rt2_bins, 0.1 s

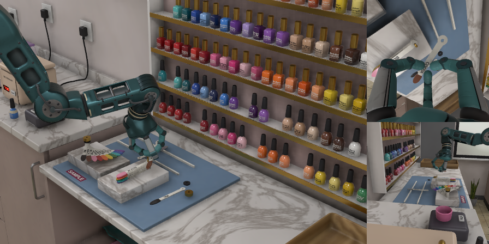R 450 -219 915, 29 -21 -93, 29 -91 30, 13, tips 0 -16 137, 12 7 137, -13 7 136. Base. Camera -672 -1148 1709, 73 53 -43, 59 -81 -1

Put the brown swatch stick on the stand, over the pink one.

0 121 132 127 138 135 107 237 128 128 128 128 128 128 128 128 128 128 128 128
